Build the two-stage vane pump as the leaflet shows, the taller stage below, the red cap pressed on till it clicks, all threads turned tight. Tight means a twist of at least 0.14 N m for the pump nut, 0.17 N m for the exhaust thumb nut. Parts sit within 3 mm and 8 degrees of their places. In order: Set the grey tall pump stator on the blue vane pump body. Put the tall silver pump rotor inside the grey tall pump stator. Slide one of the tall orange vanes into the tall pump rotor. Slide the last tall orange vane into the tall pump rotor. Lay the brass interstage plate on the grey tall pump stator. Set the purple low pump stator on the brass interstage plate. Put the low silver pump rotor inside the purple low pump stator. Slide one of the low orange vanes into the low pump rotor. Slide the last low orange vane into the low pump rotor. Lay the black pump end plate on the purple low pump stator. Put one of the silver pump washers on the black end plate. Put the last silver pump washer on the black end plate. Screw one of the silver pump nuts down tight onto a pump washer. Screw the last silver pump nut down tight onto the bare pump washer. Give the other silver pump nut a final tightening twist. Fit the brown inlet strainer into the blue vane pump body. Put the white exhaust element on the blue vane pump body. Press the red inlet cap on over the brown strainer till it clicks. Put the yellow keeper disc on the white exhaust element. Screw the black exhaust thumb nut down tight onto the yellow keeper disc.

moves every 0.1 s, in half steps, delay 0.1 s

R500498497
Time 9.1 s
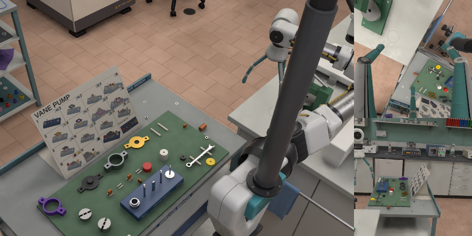C546 R602768560500600500431500428175t500404700i583548700m417548700e669706497

B504502502
B513506507
B519509510
R487496498 B516508508
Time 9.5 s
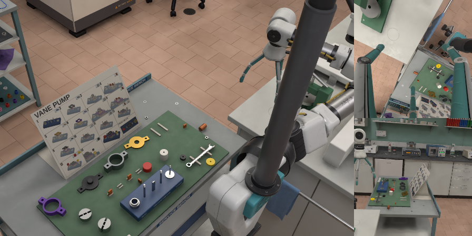C546 R598768562500600500432500427175t500404700i583548700m417548700e666706499

hold
hold
hold
hold
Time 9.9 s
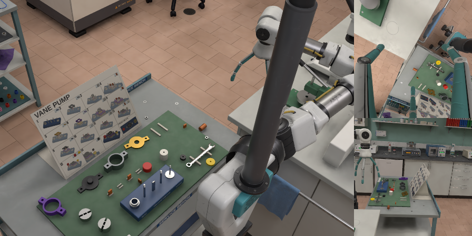C546 R592768563500600500432500426175t500404700i583548700m417548700e660706502

hold
hold
hold
hold
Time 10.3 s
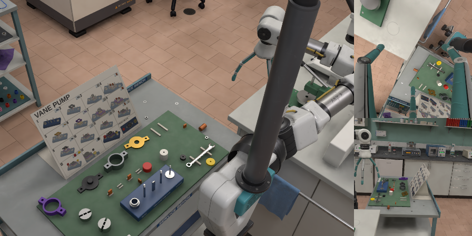C546 R592768564500600500432500426175t500404700i583548700m417548700e660706502

hold
hold
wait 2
R494498500501500502500
R487502503503500503500
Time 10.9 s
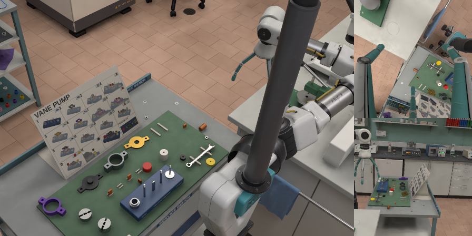C546 R592768564500600500432500426175t500404700i583548700m417548700e660706502

R477506510507502505500
R465510517509502508500
R451514523513502512500
R438516529516502515500
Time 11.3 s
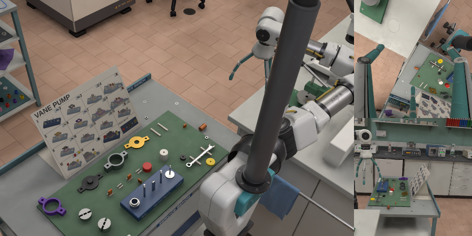C546 R589769565498600503432501427175t500404700i583548700m417548700e659706503

R425518532518504521500
R411518534521504524500
R396516536522502529500
R381514533523500533500
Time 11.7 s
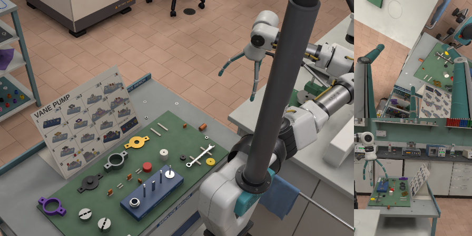C546 R577773572488599512431500428175t500404700i583548700m417548700e658708506

R367510529524498537500
R354502523525496545500
R340494510523492549500
R330484495521490556500
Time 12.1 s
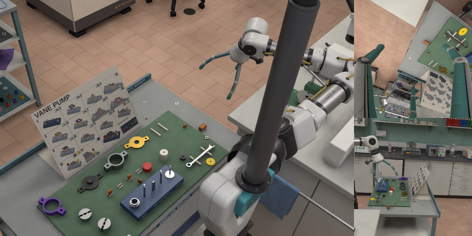C546 R556774578470592524431496427175t500404700i583548700m417548700e654711510

R320474477518486558500
R312460455515480564500
R310446431510474567500
R310426407509468572500
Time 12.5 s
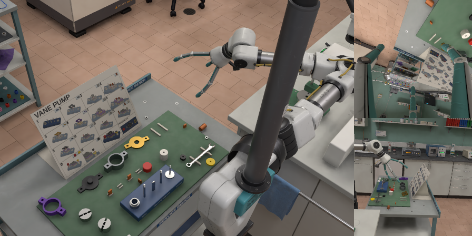C546 R525770578442575530439485422175t500404700i583548700m417548700e650715515

R316404386507462576500
R323378367507456579500
R337352352508448580500
R355322337515440582500
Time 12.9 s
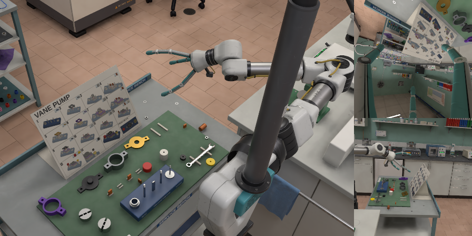C546 R493755562413545519465469412175t500404700i583548700m417548700e644721522

R378298323523432583500
R407286308533424582500e412522554
R435294295545418577500e396510557
R466326282556414565500e385500556
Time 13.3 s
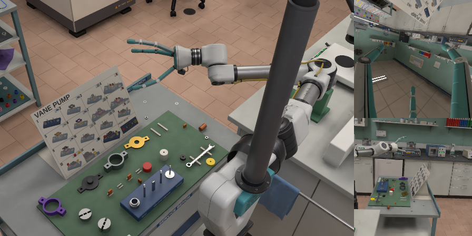C546 R470721534401501488511474404175t500404700i583548700m417548700e632728530

R491370277565414555500e383496550
R511416282570416545500e377490544
R523464293577418534500e375476538
R529510315580422523500e374468531
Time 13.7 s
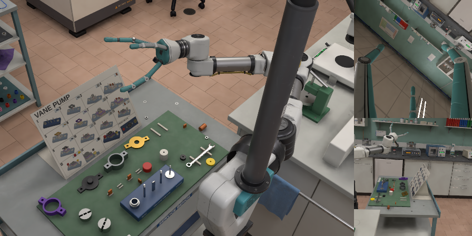C546 R467695496421482442556516419175t500404700i583548700m417548700e613727539

R531550342586428511500e380456523
R528582376588434501500e382450516
R524604411590444491500e387446507
R517612446592452485500e393440502
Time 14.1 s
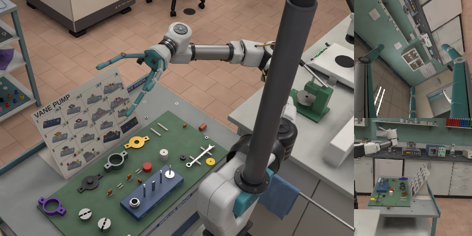C546 R474702467453510412579550463175t500404700i583548700m417548700e592721543

R510616481592462482500e400436494
R502608512592470479500e406434488
R494596536588480477500e415434483
R490578556586488477500e418434478
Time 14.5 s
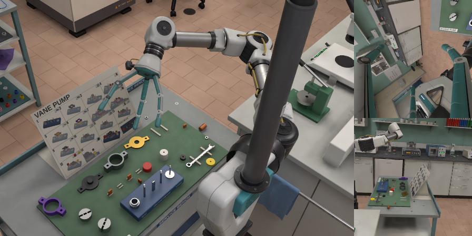C546 R478723462477556421587549509175t500404700i583548700m417548700e575711543

R486560567581494478500e430436476
R487542574577500479500e435438474
R486526575570504480500e444446474
R486512573562508484500e451448473
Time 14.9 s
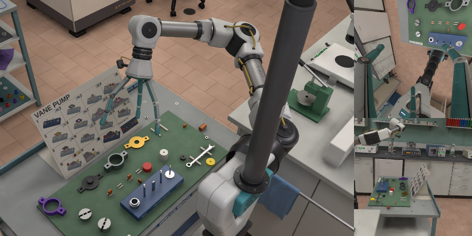C546 R477737474490588453591528532175t500404700i583548700m417548700e562701540

R486502567556508486500e461454476
R490494559549508490500e468460478
R491488547540508492500e473468481
R493488538532508494500e479476484
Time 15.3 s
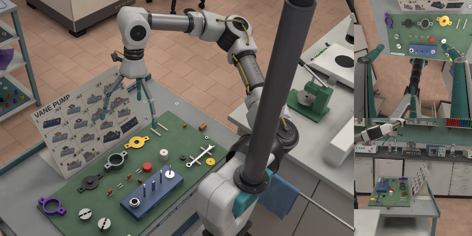C546 R475740488497599483594509534175t500404700i583548700m417548700e555693535

R496488527525508495500e485484489
R497492515e492490494
hold
hold
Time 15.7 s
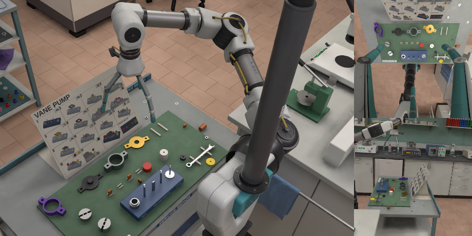C546 R474738495500600498595501531175t500404700i583548700m417548700e551689533

hold
R500498497
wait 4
R502496493
R501496492
hold
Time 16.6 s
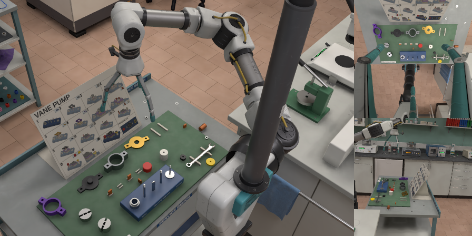C546 R474738496500600499595500530175t500404700i583548700m417548700e551689533

hold
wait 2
R500500497
R500506497e500518503
R500518497e497536505
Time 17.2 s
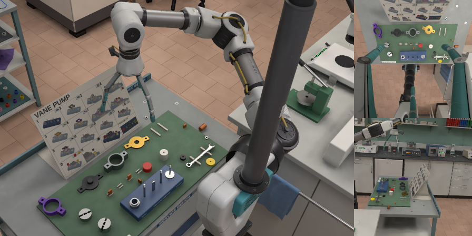C546 R474738495500600499595500530175t500404700i583548700m417548700e551689533

R500530497e494554505
R500542497e492566506
R500554497e492576509
R499562496e493578511
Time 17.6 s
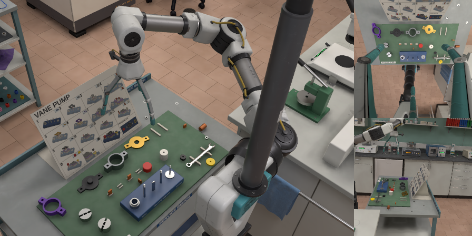C546 R474744495500600499595500530175t500404700i583548700m417548700e550699534

R499562496e495574510
R500560497e494572508
R500556497e494570508
R500554497e494566508
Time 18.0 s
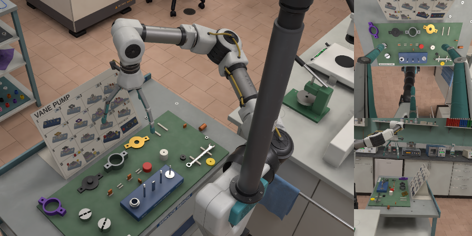C546 R474753495500600499595500530175t500404700i583548700m417548700e549708535

R500546497e495560507
R500552497e494564508
R500552497e494566508
R500556497e492570509
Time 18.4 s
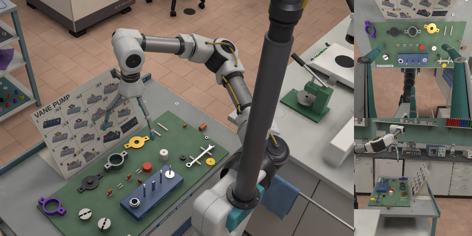C546 R474761495500600499595500530175t500404700i583548700m417548700e547718536

R499558498e491572511
R499556496e491570511
R499556496e489572512
R499556496e489568515
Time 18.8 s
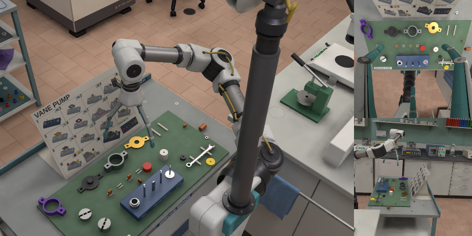C546 R474771495500600499595500530175t500404700i583548700m417548700e546729537

R500556497e489570515
R500558497500500497500e489572515
R500552497e489568515
R500550497e486568515
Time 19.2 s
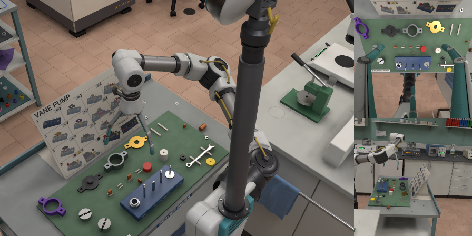C546 R474780495500600499595500530175t500404700i583548700m417548700e544740539

R500552497500500500500e489572518
R500556497e487574519
R500554497e484576519
R502548496e482572518
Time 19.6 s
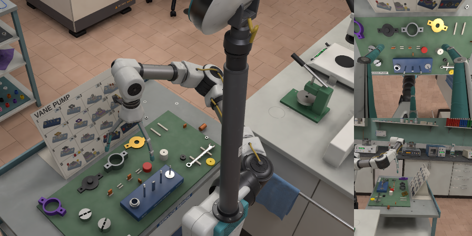C546 R474789495501600499595500530175t500404700i583548700m417548700e541751542

R502540493e480568517
R503526495e485552513
R503514495501500502500e488536508
hold
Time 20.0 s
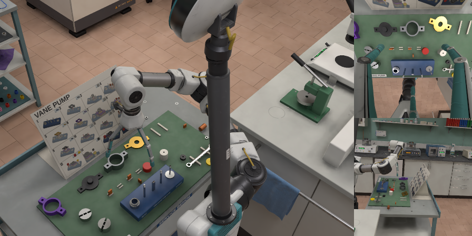C546 R474797495501600499595500530175t500404700i583548700m417548700e538761544

hold
R500500497
hold
hold
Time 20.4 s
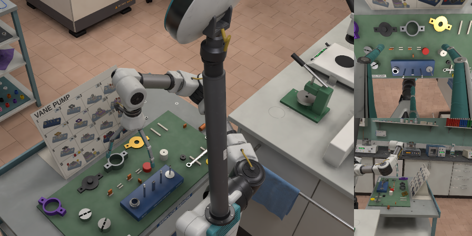C546 R474797495500600500595500530175t500404700i583548700m417548700e537763544

R488510508t500501500i499500500m501500500e507498502
R477520517t500507500i494497500m506497500e513490502
R468532524t500512500i490494500m510494500e515486503
R467540526t500511500i490494500m510494500e518484503
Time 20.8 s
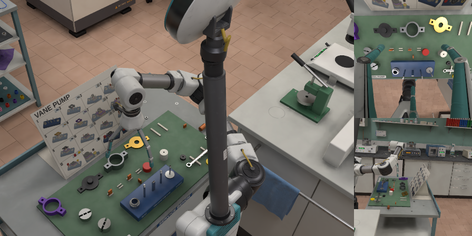C546 R473798496500600500595500530174t500407700i581547700m419547700e537762544

R464544526t500511500i491494500m509494500e514484501
R465544524500498500500t500511500i491494500m509494500e514484501
R467546526t500511500i491495500m509495500e510484499
R465546527t500511500i490495500m510495500e507486499
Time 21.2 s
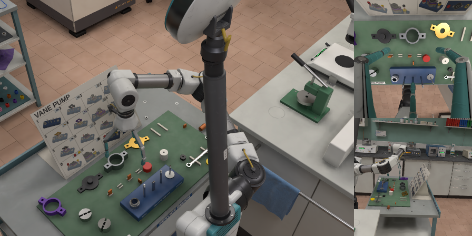C546 R467805501500600500595500531142t500423700i567538700m433538700e539759544

R467546526501500502500t500511500i490495500m510495500
R467546526t500511500i490494500m510494500
R467546526t500511500i490494500m510494500
R467546526t500511500i490494500m510494500
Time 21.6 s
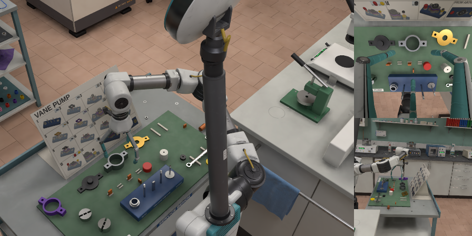C546 R462813506500600500595500531112t500438700i554531700m446531700e540758544

R467546526t500511500i490494500m510494500
R470548523t500504500i495497500m505497500
R473548521t500518498i478487497m522487497
R477544517t500503500i497498500m503498500
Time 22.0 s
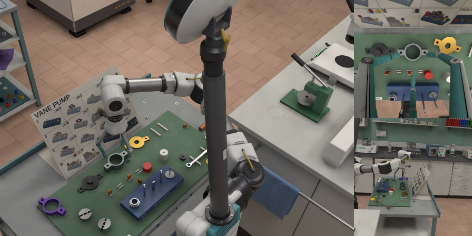C546 R457821510500600500595500531085t500451700i542524700m458524700e537762544

R485532510t500513498i485491497m515491497
R491516505t500494501i508505501m492505501
hold
Rt500492501
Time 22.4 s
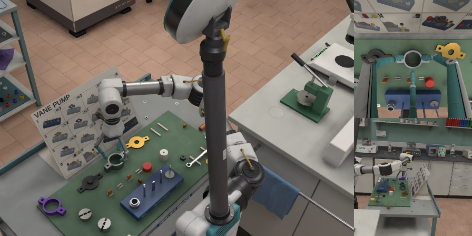C546 R454827513500600500595500531058t500463699i529517698m471517698e536765544

hold
hold
R500516497
R500532497500498500500
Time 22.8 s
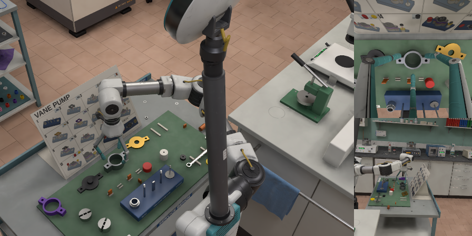C546 R453827513500600500595500531077t500455700i539522700m461522699e536765544

R500544497
R500542497
R500528497
hold
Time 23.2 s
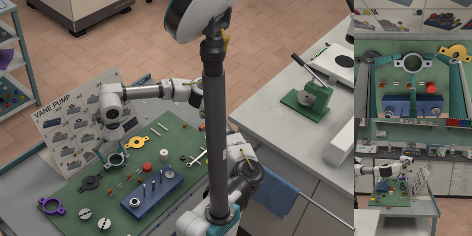C546 R453834513500600500595500532077t500455700i539522700m461522699e536768545

hold
Rt500503500i498499500m502499500
Rt500505500i496497500m504497500
Rt500505500
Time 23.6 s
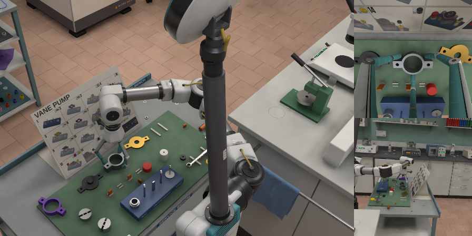C546 R453835513500600500595500532075t500456700i538522700m462522700e536769545

Rt500505500i496497500m504497500
Rt500505500i495498500m505498500
Rt500505500i495498500m505498500
R500498497t500501500i499500500m501500500
Rt500507498i492495498m509495498
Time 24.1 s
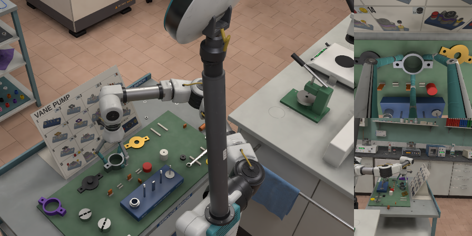C546 R453835513500600500595500532062t500463699i532518699m467519699e536769545

Rt500514497i483490496m517490496
Rt500518496i478487494m523487494
R500496497
R500484497m522486494
R500468497
R499456496
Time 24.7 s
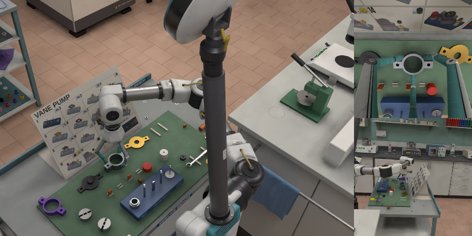C546 R453834513500600500595500532061t500464699i532518699m468519699e536769545

R500452494
R502462496
R500476497
hold
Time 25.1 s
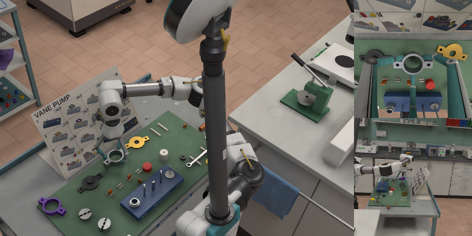C546 R453828513500600500595500532061t500464699i532518699m467519699e536766545

hold
Ri478489494
hold
R506488492
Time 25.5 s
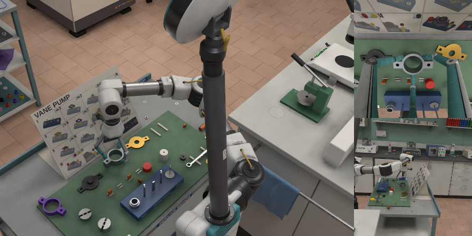C546 R453828513500600500595500532061t500464699i531518699m467519699e536766544

R515472484
R532456470e517474501
R551442451
R567436437
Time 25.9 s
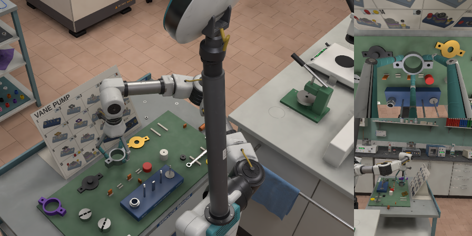C546 R456824510500600500595500532061t500464699i531518699m467519699e537764545

R580436427
R587436420
R590438418
R593438415
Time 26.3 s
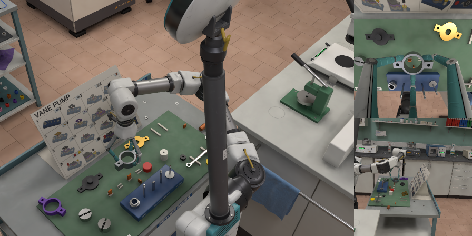C546 R469814499499600500595500532061t500464699i531519699m467519699e542759545

R593438415e527466498
R591448419t500516497i480487495m522487494e526464496
R584464423
R570488435
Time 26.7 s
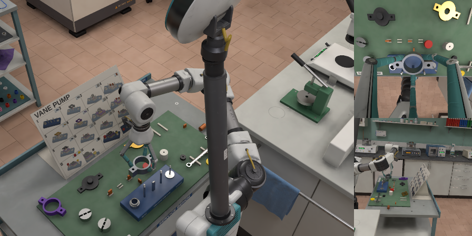C546 R484805486499600500595501532061t500464699i531518699m467519699e546753545

R553510452
R535518467
R518514482
hold
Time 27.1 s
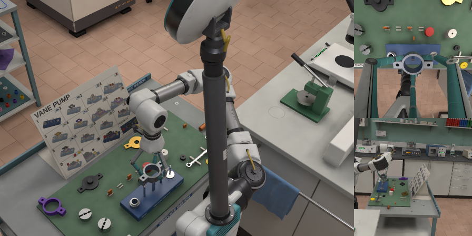C546 R492806478500600500595500532061t500464699i531518699m467519699e548751544

Ri479489495m522486494
hold
hold
R500498497
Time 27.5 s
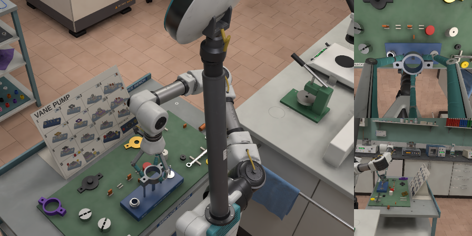C546 R492807478500600500595500532061t500464699i531518699m467519699e548751545

R500500497
R500502497
R500502497
R500504497
R500506497
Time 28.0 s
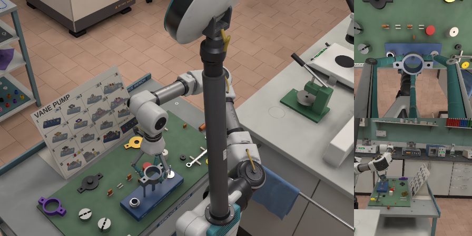C546 R492808478500600500595500532061t500464699i531518699m467519699e548752545

R500516497
R500526497
R500534497
R500538497
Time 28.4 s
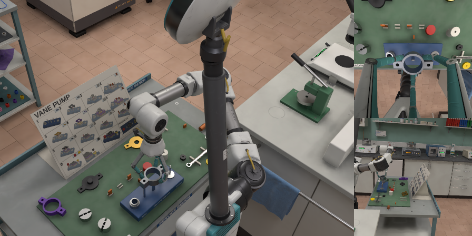C546 R492811478500600500595500532061t500464699i531518699m467519699e547753545

R502538496
R502538496
R502538496
R500540497e505520506
